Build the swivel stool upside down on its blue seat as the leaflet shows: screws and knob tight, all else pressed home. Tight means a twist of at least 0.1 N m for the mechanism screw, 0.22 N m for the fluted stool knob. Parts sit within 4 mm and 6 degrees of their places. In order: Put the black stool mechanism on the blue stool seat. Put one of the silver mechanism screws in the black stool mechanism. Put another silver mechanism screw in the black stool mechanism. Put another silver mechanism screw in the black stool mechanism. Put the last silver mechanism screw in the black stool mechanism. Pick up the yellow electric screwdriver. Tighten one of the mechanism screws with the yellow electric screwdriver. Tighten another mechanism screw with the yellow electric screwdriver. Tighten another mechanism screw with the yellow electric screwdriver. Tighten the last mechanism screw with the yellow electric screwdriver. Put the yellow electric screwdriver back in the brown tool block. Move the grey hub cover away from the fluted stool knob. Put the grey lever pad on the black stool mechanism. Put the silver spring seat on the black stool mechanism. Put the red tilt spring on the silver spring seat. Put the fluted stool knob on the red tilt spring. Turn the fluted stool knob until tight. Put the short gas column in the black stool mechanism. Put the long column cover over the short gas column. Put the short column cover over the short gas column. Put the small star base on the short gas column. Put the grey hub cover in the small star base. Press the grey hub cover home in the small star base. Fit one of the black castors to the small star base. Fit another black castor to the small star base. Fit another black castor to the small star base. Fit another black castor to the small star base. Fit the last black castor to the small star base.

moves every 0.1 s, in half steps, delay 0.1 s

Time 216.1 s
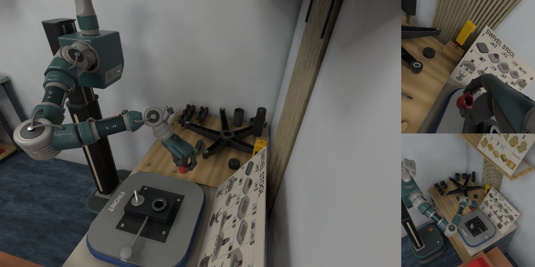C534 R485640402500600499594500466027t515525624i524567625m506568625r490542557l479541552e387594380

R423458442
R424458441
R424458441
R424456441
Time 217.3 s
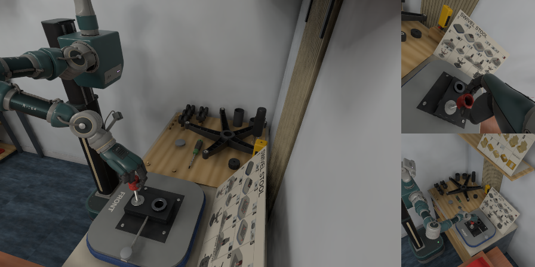C534 R450630373499600500594500466027t515525624i524566625m506568625r490542556l478542551e351547381

hold
hold
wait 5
R499516504
R497536506
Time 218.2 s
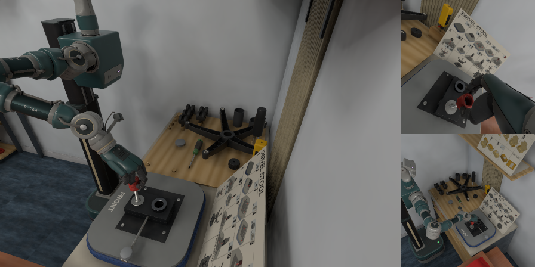C534 R450631373499600500594501466027t515525624i524566625m506568625r490542556l478542551e351547380

R497546506
R497544503
R497538503
R497530503
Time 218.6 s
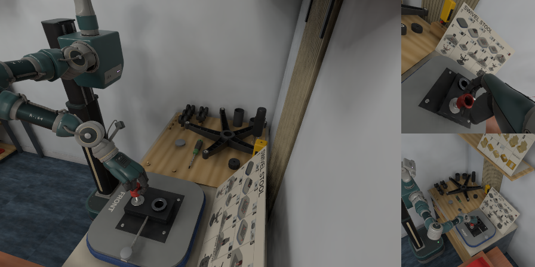C534 R449638374499600500594501466027t515525624i524566625m506568625r490542556l478542551e353552379

R500516503
R500506503
R497500503
hold
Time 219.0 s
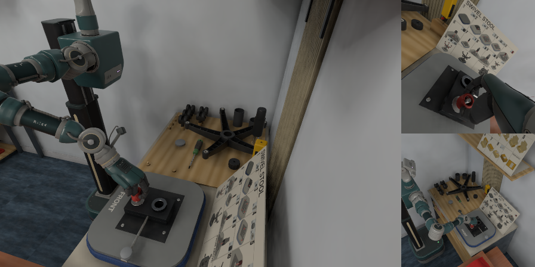C534 R449644374499600500594501466027t515525624i524566625m506568625r490542556l478542551e354554378

hold
R499500501
R499502501
R500504503
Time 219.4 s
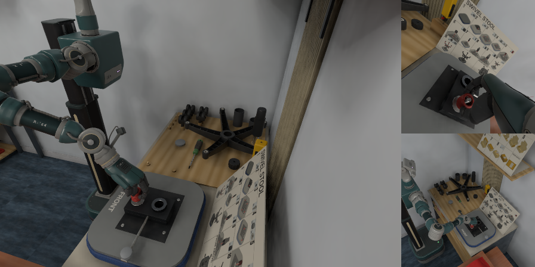C534 R449644374499600500594501466027t515525624i524566625m506568625r490542556l478542551e354554378

R500504503
R499506504
R497506503
R497504503
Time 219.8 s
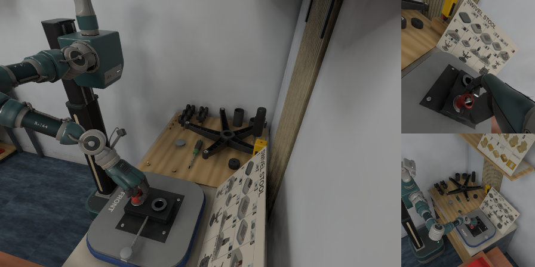C534 R449646374499600500594501466027t515525624i524566625m506568625r490542556l478542551e355555378

R500502503
R500502503i498491498r500501500
hold
hold
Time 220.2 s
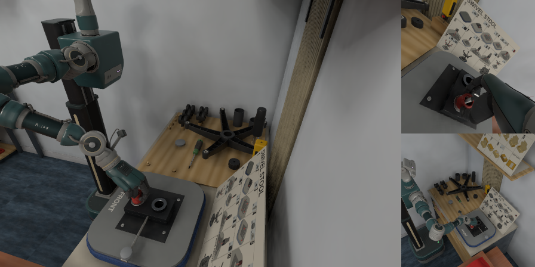C534 R449647374499600500594501466027t515525624i524566626m506568625r490543556l478542551e355556378

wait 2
Rt501513497i499493498m500493498
Rt500504499i500498499m500498499
Rt500499500i500501500m500501500
Rt500499500i500501500
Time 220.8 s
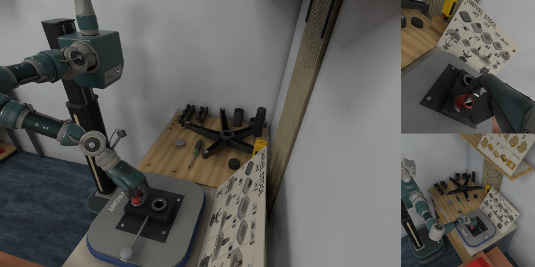C534 R449647374499600500594501466029t515523624i524567625m506568625r490543556l478542551e355556378

Rt500499500i500502500m500502500
Rt500498500i500503500m500502500
Rt500495500i500507500m500506500r500499501l500499501
Rt500490500i500512500m500510500r500500503l501498503
Rm500509500r500499504l500498505
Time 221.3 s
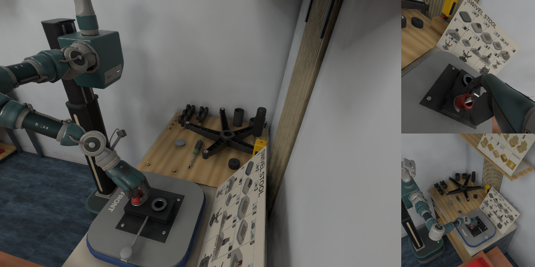C534 R449647374499600500594501466039t515519625i524573626m506573625r490543557l478541551e355556378

Rm500506500r500499503
Rr500497504
Rr500498504l501500502
R499494504r500498503
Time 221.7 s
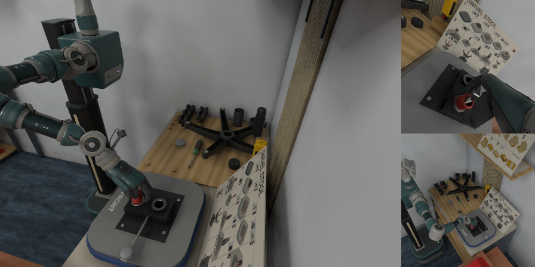C534 R449647374499600500594501466054t515512624i524581626m506581625r490540562l478539556e355556378

R499476504r500500502l501500502
R500450503r500500502l500500502
R502426504
R509414511t500501500e481476510
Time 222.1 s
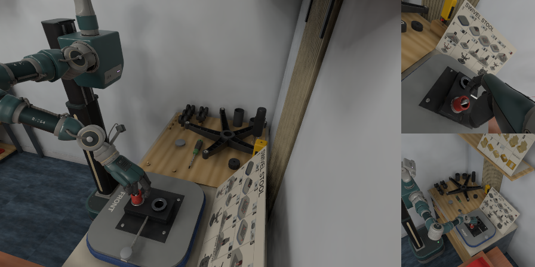C534 R449642374499600500594501466054t515512624i524581626m506581625r490540565l479539558e354553379

R534434531500498500500l500500501e503514497
R562464547500496500500
R578496559501494501500
R584512562
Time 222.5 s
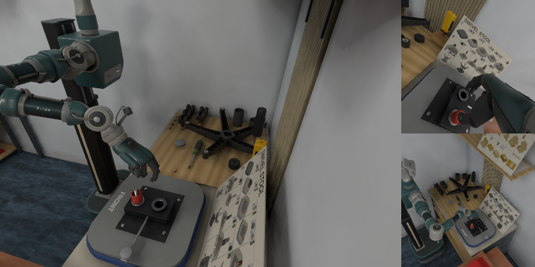C534 R459628380499600500595500468054t515512624i524581626m506581625r490540566l478539560e355555378

R583520563500496500500
R583520563499496499500
R583520563499494499500
R583520563
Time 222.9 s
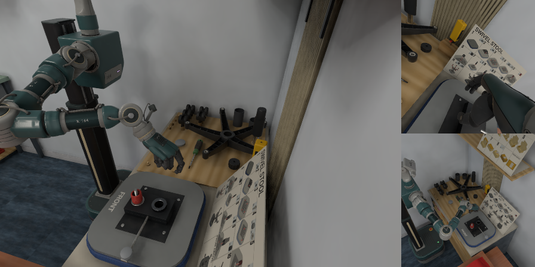C534 R477633393499600500596501471054t515512624i524581626m506581625r490540566l478539560e372579376

R581520562499496499500
R580520563499496499500
R581520562500494500500
R581520562
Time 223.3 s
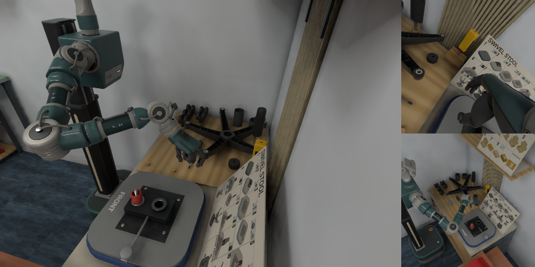C534 R495637406499600500597501474054t515512624i524581626m506581625r490540566l478539560e392596381

R581520562499496499500
R580520563499496499500e583524545
R581518562499496499500
R581518562500496497500
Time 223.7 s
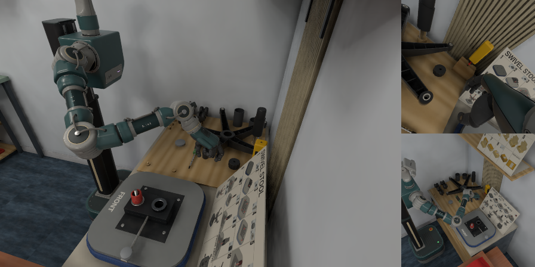C534 R513642419499600499597501477054t515512624i524581626m506581625r490540566l478539560e411603391

R580520563500494497500
R580520563
R581520562499496499500
R577522558500496500500
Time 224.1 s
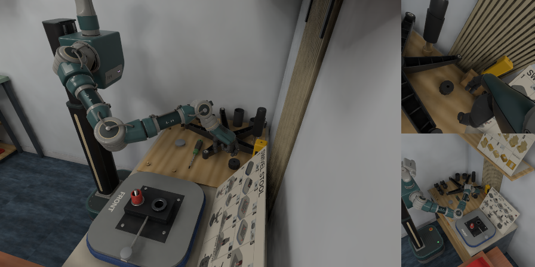C534 R531646432499600499598501480054t515512624i524581626m506581625r490540566l478539560e428606403

R559536545501496499500
R539548532500498497500
R516552515
R504546504
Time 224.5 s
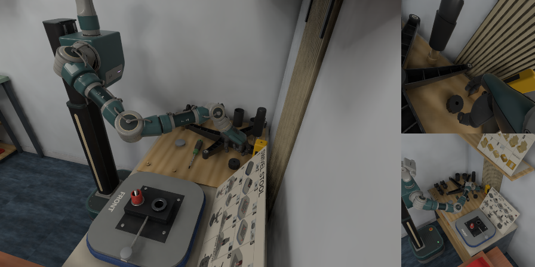C534 R542655440499600499599501483054t515512624i524581626m506581625r490540566l478539560e439607416

R497528500
hold
hold
hold
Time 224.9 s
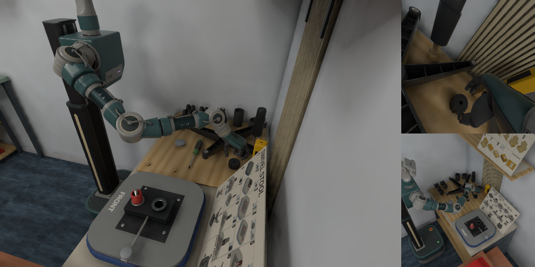C534 R542660440500600499599500483054t515512624i524581626m506581625r490540566l478539560e439609419

R499500501
hold
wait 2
R500508500t500494500i500506500m500506500
R501520499t500492500i500508500m500508500
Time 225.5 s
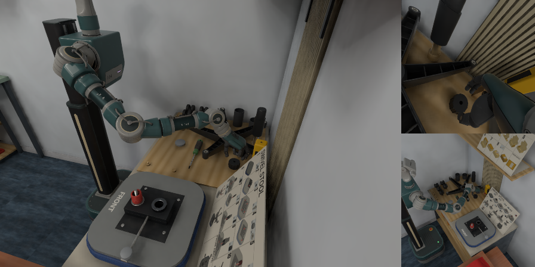C534 R542660440500600499598500483054t515512624i524581626m506581625r490540566l478539560e439609418

R501532499
R500536500e505502510
R500534503500498500500
R499524501
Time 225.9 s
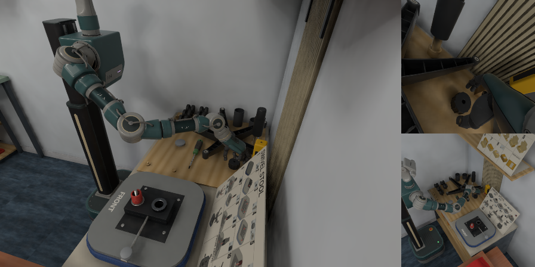C534 R543665440500600499599500483068t515505625i524588626m506589625r490540566l478539560e439610420

R497514503
hold
hold
hold
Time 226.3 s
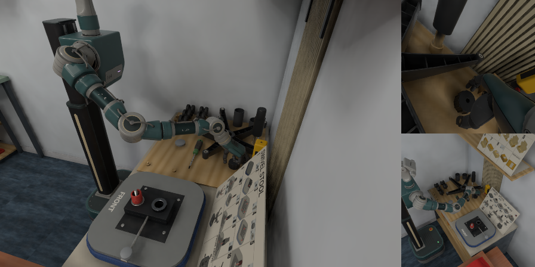C534 R543670440500600500599500484069t515505624i524589626m506589625r490540566l478539560e439611421

Rt500505500i500496500m500495500
hold
Ri500496500m500495500
Rt500504500i500496500m500495500
Rt500504500i500496500m500495500
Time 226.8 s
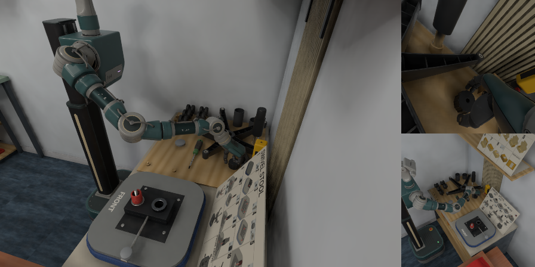C534 R543670440500600500599500484061t515509624i524585626m506584625r490540566l478539560e439611421

Rt500504500i500496500m500495500
Rt500504500i500495500m500495500
Rt500504500i500495500m500495500
Rt500504500i500495500m500495500
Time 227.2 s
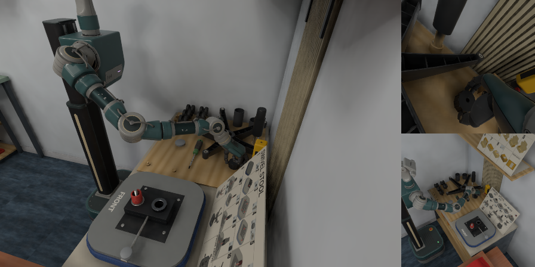C534 R543670440500600500599500484051t515513625i524580626m506578625r490540566l478539560e439611421

Rt500499500i500498500m500500499
Rt500506499i500497499m500497499r500501500l501500499
Rt501514498i499495499m500494498r500501498l501500497
Rt501519497i499492499m500492498r500500497
R499498501m500492498r500500497
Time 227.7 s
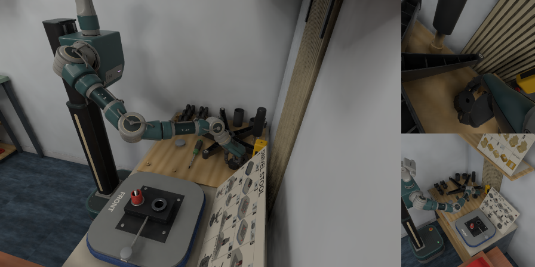C534 R543670440500600500599500484047t515514624i524577625m506576625r490540565l479539558e439611421

R499484501t501518497i499490499m500490498r500500497l500500498
R497460500r500500497l501500498
R485436492r500500497l501501498
R465424479500502500500m500491498r500500497l500501498
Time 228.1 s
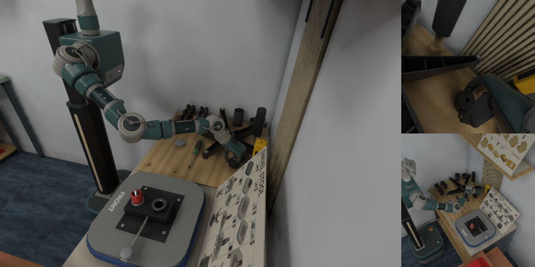C534 R543666440500600499599500484046t515515624i524576626m506576625r491540561l479539555e439610420

R443430462
R425448449r499501497l500500498
R414462440499502501500
R413466438l500501498
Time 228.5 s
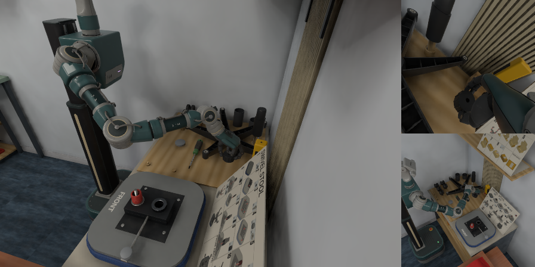C534 R532653432500600499598500482046t515515624i524576626m506576625r490540558l479540553e430608407

R412468440500502503500e422480431
R412466440501504501500r500502499e420472434
R412466440
R412466440
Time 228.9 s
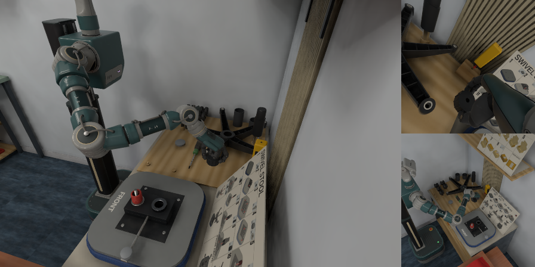C534 R516646420500600499598500481046t515515624i524576626m506576625r490541557l478541551e413605392

R413466438500502503500
R413468438
R412468440501502501500
R412466440500502500500
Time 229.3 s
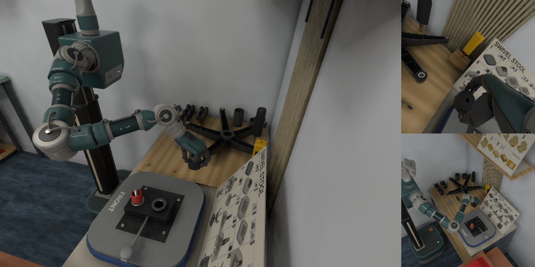C534 R498639407500600499598500479046t515515624i524576626m506576625r490543556l478541551e394596382

R412464440500502500500
R413466438500502500500
R413466438500504500500
R413466441
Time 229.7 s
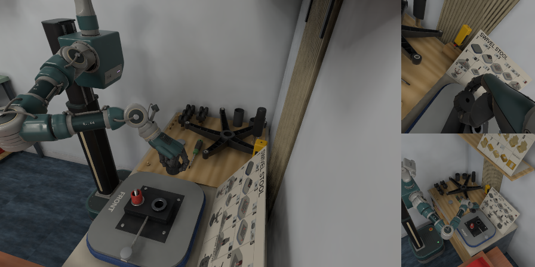C534 R477632392500600499597500477046t515515624i524576626m506576625r490543556l478541551e372580376

R415466443500502503500
R416466441500502503500
R426482448e443404527
R443510462500502500500e463444521
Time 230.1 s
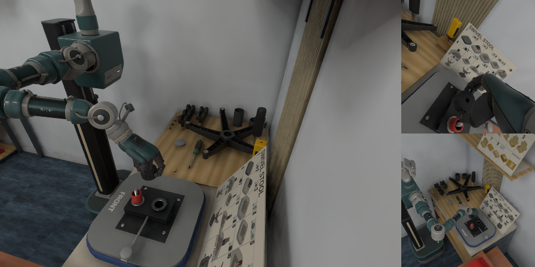C534 R458625379499600499597501475046t515515624i524576626m506576625r490543556l478541551e355555378

R465532476
R485540490
R496532499
R499516504
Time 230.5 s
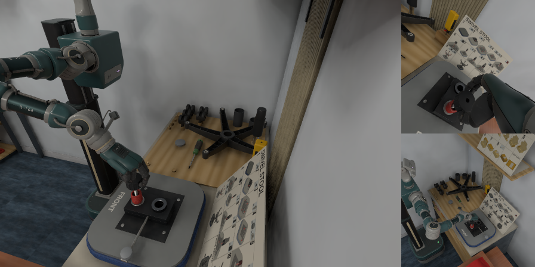C534 R450630373499600500597501475046t515515624i524576626m506576625r490543556l478541551e351548381

R499502504
R499498504
hold
hold
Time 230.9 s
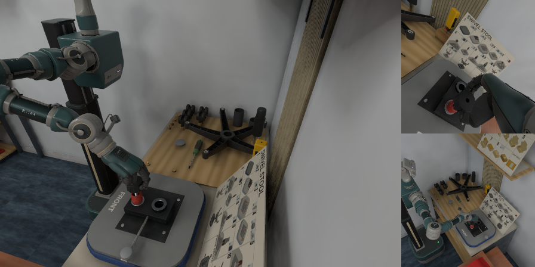C534 R450632373499600500597501475046t515515624i524576626m506576625r490543556l478541551e351549380

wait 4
R499500504
R496504504
R496508504
R496508504
R496508504
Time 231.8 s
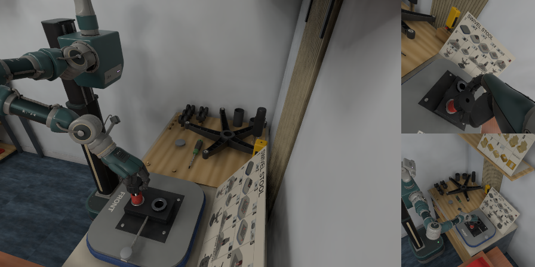C534 R449632373499600500597501475046t515515624i524576626m506576625r490543556l478541551e351549380

R496506504
R499504504
R500504503
R499504501
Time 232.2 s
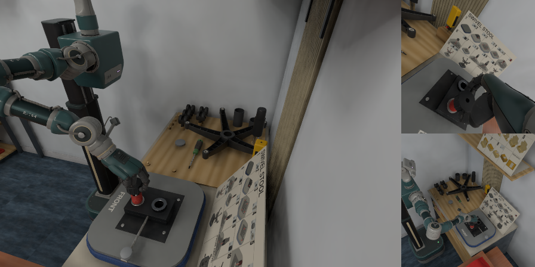C534 R449634373499600500597501475046t515515624i524576626m506576625r490543556l478541551e352549380

R499504501
R497504503
R499504504
R499504504
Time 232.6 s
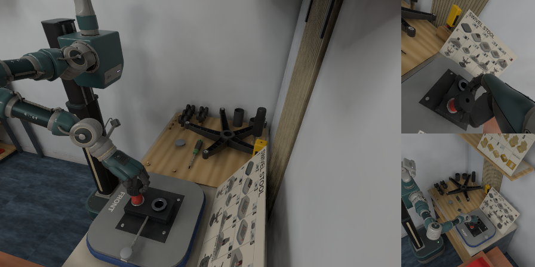C534 R449635373499600500597501475046t515515624i524576626m506576625r490543556l478541551e352550380

R500504503
R499502501
hold
hold
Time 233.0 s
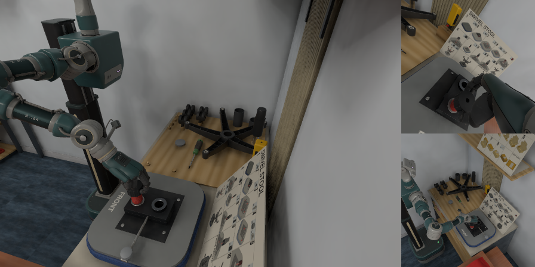C534 R449637373499600500597501475046t515515624i524576626m506576625r490543556l478541551e352550380

hold
hold
R496498504
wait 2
R496500504500522500500
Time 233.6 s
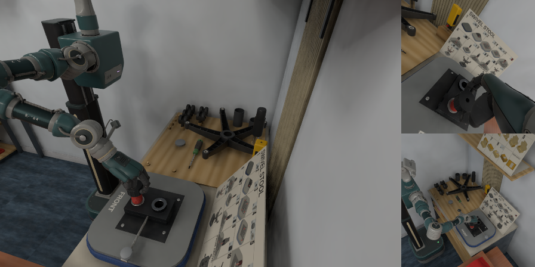C534 R449637373499600500597501475046t515515624i524577626m506576625r490543556l478541551e352550380

R496500504500546500500
R496500504501570501500
R499500504501590501500
R499500504500602500500
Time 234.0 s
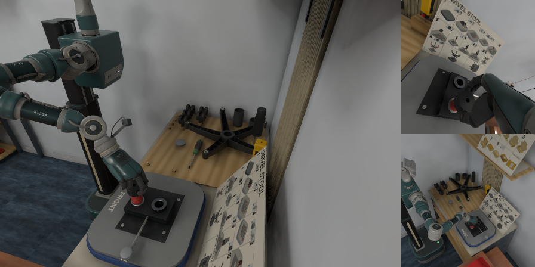C534 R449637373499600500580501441046t515516624i524577626m506576625r490543556l478541551e353553379

R499500504500604500500
R499500504499606501500
R499500504499604501500e585586492
R499500504499594501500
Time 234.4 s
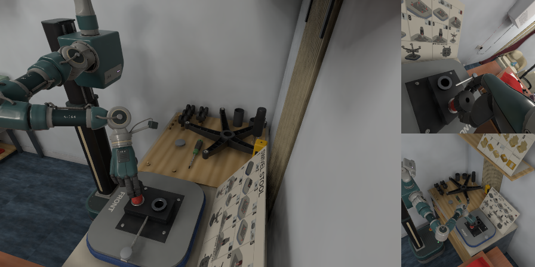C534 R449637373500600500527500404046t515515624i524577626m506576625r490543556l478541551e364569376

R499498504500578503500
R499498504501548501500
R499498504500520500500
hold
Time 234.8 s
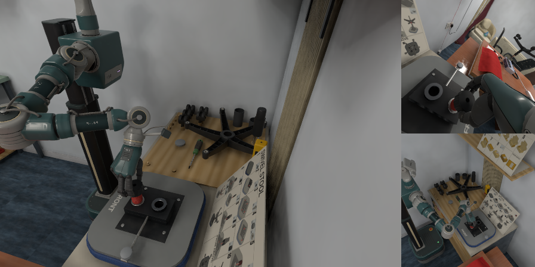C534 R449637373499600500473500404046t514515624i524577626m506576625r490543556l478541551e377580376

hold
R499498504501496501500t502514498i499492498m500492498
R499500504500494500500t501505500i500497500m500497500
R499498504500490500500t500499500i500501500m500501500
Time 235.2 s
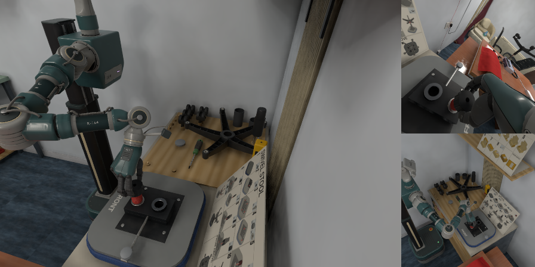C534 R449637373499600500472500404046t515515624i524577626m506576625r490543556l478541551e377581376

R499498504500486500500t499499500
R500500503500476500500t499498500i500501500m500502500
R500498503500462500500t499498500i500502500m500502500
R499498501500436500500t500495500i500505500m500505500r500500501l500500501
